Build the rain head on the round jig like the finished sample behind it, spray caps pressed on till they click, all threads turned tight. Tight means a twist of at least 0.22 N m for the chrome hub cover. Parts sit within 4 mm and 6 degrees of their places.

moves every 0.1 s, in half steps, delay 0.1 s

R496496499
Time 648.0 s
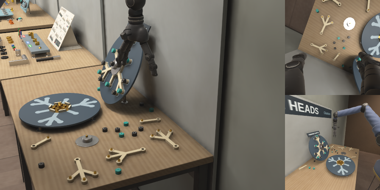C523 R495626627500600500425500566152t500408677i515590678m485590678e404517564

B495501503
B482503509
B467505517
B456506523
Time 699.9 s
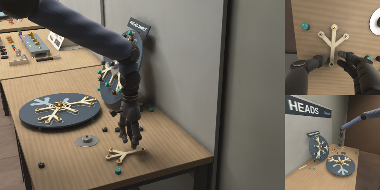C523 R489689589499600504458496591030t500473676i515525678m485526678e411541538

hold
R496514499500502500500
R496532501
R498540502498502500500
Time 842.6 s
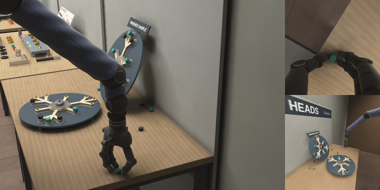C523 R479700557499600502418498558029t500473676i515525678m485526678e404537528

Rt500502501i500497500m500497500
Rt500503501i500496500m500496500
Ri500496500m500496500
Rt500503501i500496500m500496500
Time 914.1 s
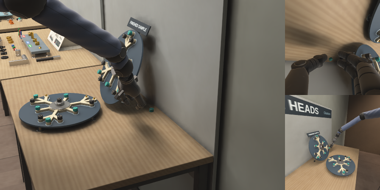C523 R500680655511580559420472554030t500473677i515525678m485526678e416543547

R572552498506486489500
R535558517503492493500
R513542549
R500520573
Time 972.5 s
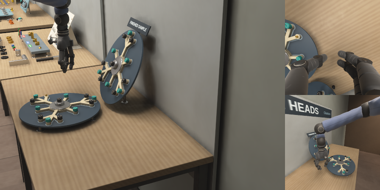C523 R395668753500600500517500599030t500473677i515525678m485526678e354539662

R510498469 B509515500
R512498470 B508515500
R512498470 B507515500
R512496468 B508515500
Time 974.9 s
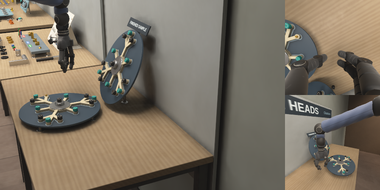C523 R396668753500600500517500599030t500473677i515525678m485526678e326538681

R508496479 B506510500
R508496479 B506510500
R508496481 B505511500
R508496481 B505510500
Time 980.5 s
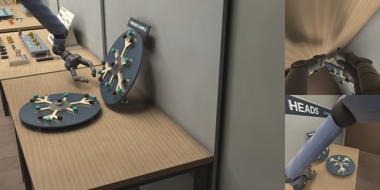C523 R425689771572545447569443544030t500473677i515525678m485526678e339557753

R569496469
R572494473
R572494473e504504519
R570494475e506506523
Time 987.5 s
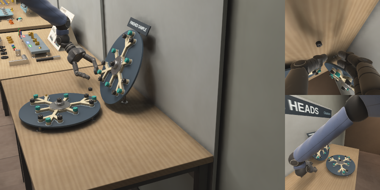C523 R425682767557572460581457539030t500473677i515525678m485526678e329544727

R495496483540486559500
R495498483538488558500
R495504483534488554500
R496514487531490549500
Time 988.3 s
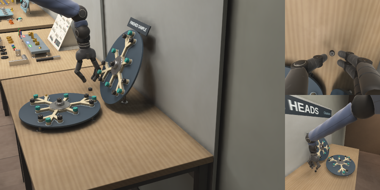C523 R423689762504600502591496542030t500473677i515525678m485526678e330545728

hold
R496496501
hold
hold
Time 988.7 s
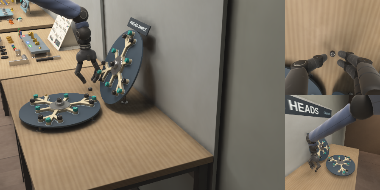C523 R423689762504600502591496542030t500473677i515525678m485526678e330545729

R498514498
R501530496
R501536496
R499534496
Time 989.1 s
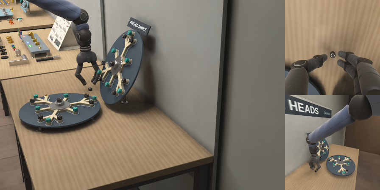C523 R424695762503600502591496542030t500473677i515525678m485526678e331547732

R496530499
R496524499
hold
R498502500
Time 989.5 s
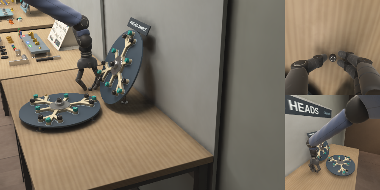C523 R424700762503600502591497542030t500473676i515525678m485526678e332550734

hold
hold
Rt500504501i500495500m500495500
hold
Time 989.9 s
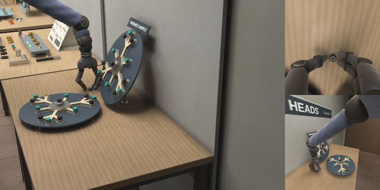C523 R424700762503600502591497542030t500473676i515525678m485526678e333550735

Rt500504500i500495500m500494500
Rt500506500i500495500m500494500
Rt500506500i500495500m500495500
Ri500495500m500494500
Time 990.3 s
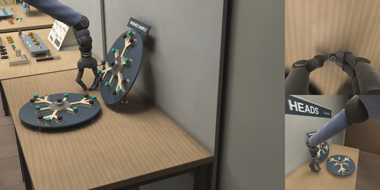C523 R423700761502600501591497542020t500476677i515519678m485519678e333550735

Rt500506500i500495500m500494500
Rt500506500i500495500m500494500
Rt500502499i500494500m500500499
Ri500494500
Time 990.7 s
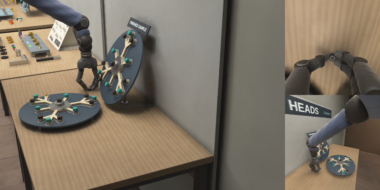C523 R423699761502600501591497542013t500478678i515514679m485515679e333550735

Rt500509497i500496498m500493497
R498504502t500520493i500490495m500484495
Rt500530487i500482491m500477491
Rt500532485i500480490m500476489
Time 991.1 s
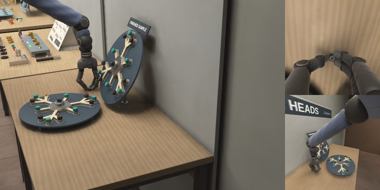C523 R423700761502600501591497542009t500480677i515511678m485513678e333550735

Rt500530485i500480490m500476489
hold
hold
R498500502t500529486m500475488
hold
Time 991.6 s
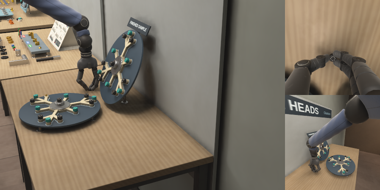C523 R424700761503600502591497542008t500482676i515510677m485513678e333550735

hold
R498488502
R498468502
R484444489500498498500
R464426467500496498500
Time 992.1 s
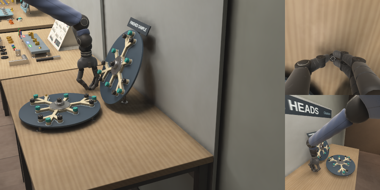C523 R424696762504600502591496542008t500482676i515510678m485513678e330547730

R440430442500492500500
R425446426502488500500
R418462419502486500500
R414468416502488500500
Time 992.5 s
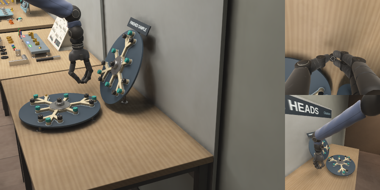C523 R411684749505600502588495548008t500482676i515510678m485513678e318537709

R412466416502488500500e433470416
R412466416502486500500e428472419
R414466416502486500500e425470424
R413468414502488500500
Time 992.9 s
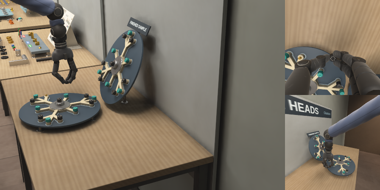C523 R393677731506600503582493557008t500482676i515510678m485513678e301529691

R419474421502488500500
R435480435502490500500
R452498452500492500500
R472512474e491504492
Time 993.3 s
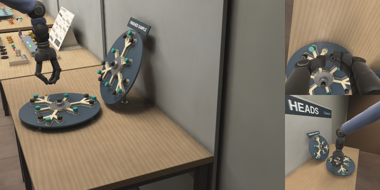C523 R377673715506600505577492563008t500482676i515510678m485513678e288522681

R486516489
R496508499
R496502499
hold
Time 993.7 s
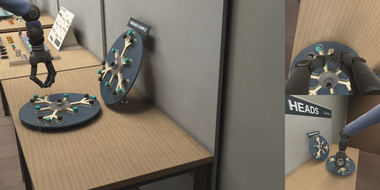C523 R375676713506600505577493564008t500482676i515510678m485513678e287523680

hold
hold
hold
hold
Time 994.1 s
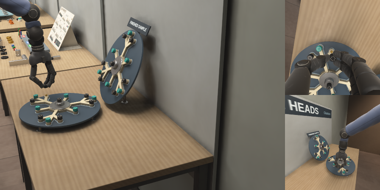C523 R375676713506600505577493564008t500482676i515510678m485513678e287522680

hold
R499498504
R499498504
Rt500528487i500479490
hold
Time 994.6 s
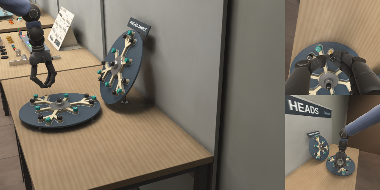C523 R375676713506600505577493564008t500482676i515510678m485513678e287523680

hold
R496514501
R496530501
R496536501
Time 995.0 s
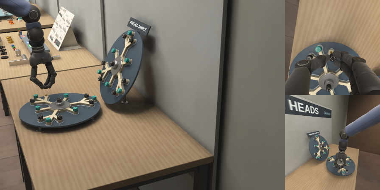C523 R375679713506600505577493564008t500481676i515510678m485513678e289524681

R496534501
R496530501
R498524502
R498518502
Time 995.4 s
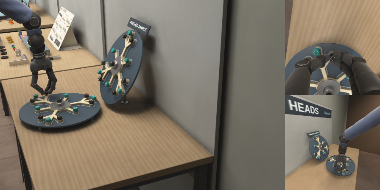C523 R375687713506600505577493564008t500481676i515510678m485513678e292526683

R499514504
R500508502
R500508502
hold
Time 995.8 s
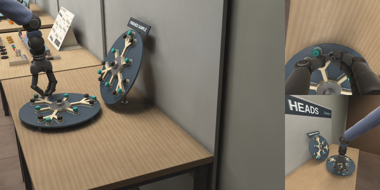C523 R375688714506600504577493564007t500481676i515510677m485513678e293526684

hold
R500504502t500515494i500489495m500487495
R500500502t500501500i500500501m500500501
R498500502t500499500i500501500m500501500
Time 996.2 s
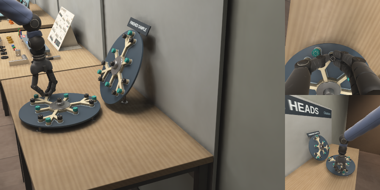C523 R375687714506600505577493564010t500480677i515511678m485514679e293526684

R498500502t500498500i500503500m500502500
Rt500497499i500504499m500503499
R496498501t500493500i500512500m500510500
R496494501t500491499i500515500m500513499
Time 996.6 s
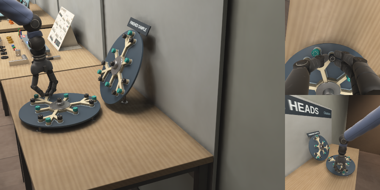C523 R375688714506600505577493564018t500476676i515516677m485518678e293526684

R496486501t500494500i500511501m500509500
R498470502t500500501i500505500m500503500e496502497
R501458504t500503500e493500495
R517468516503500496500e504506503
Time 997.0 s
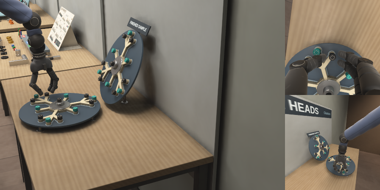C523 R376682714506600505577492564031t500472677i515526678m485526678e290525682

R531488528505500495500t500501500
R524512523505498497500
R510526510
R500530502500500498500
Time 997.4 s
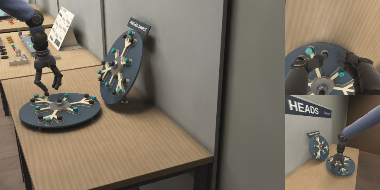C523 R380683718508599507576489564029t500474676i515526678m485526678e293526684

R496532501
R500532502
Rt500493504
Rt500491505
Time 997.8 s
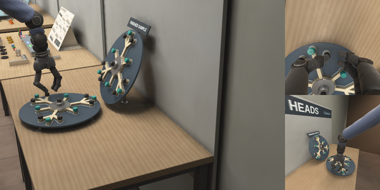C523 R379684717507600506577491564024t500479673i515526678m485526678e294527685

Rt500490506
R505524507t500489507i500499501
R508504510t500488507
R510484512t500487507
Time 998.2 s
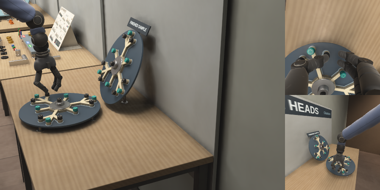C523 R381683718507600506576491564030t500473677i515526678m485526678e294527685

R506470509t500489505
R499456504t500490502i500503500m500503500e482494486
R495430505500500500500t500491498i500512500m500511500e482490486
R495412505495500505500t500493496i500515499m500514500e494486497
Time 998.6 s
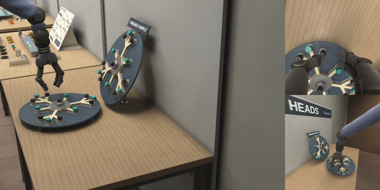C523 R382675719508599507576490564045t500462680i515529679m485529678e290524682

R499412506492500509500e509488508
R502426509492500511500i500506500
R505446507494500509500
R503468505497500507500m500501500
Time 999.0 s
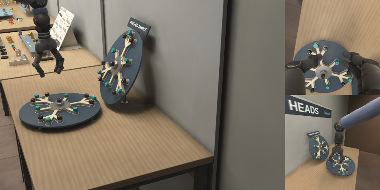C523 R382660719502600502577497564060t500458677i515540678m485540678e290521682

R500482502
R498492502
hold
hold
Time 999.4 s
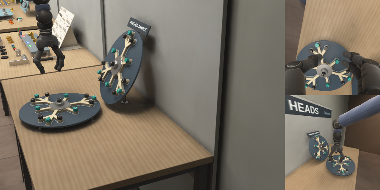C523 R382658720500600501577499564060t500457677i515541678m485540678e290521683

R492512500t500508500i500491500m500492500
R484530499t500512500i500488500m500488500
R474554497t500512500i500487500m500488500
R468568498t500503499i500497499m500498499
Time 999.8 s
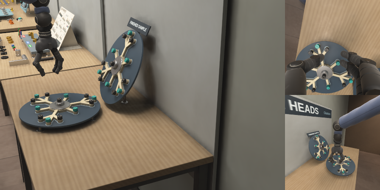C523 R379667719500600501577499564037t500469677i515529678m485529678e291521683

R466572497t500512496i500490497m500491497e515522509
R470564498t500502500i500498500m500498500
R478546498t500512497i500490498m500490498
R486526499t500498502i500501501m500501501
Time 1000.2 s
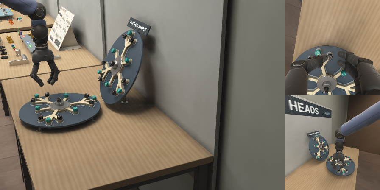C523 R374679719500600501577499564023t500477674i515522677m485523676e293524684

R492510500t500505499i500495499m500496499
Rt500496502i500504501m500503501
Ri500503501m500502501
hold
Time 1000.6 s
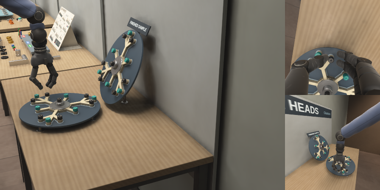C523 R373680719500600501577499564028t500474676i515525678m485525677e293524684

Rt500498501
hold
R498500502
R498514502498500500500
R498528502
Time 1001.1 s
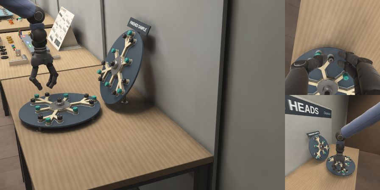C523 R373682719500600501577499564029t500473677i515525678m485525678e294525685

R498530502
R496526497
R494514497
R491502492
